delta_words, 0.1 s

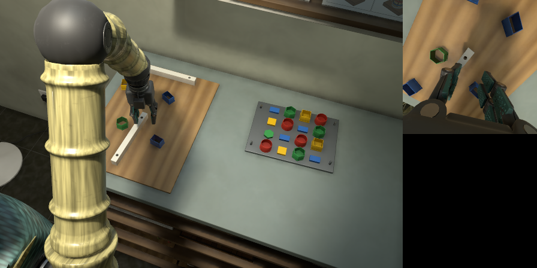R -179 1000 769, 1 100 0, 100 -1 -2, 47. Base. Camera 1091, 1 82 57, 100 -1 0

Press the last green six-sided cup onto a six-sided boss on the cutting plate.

R left 45 down 7 away 9 ccw 2 B500500500
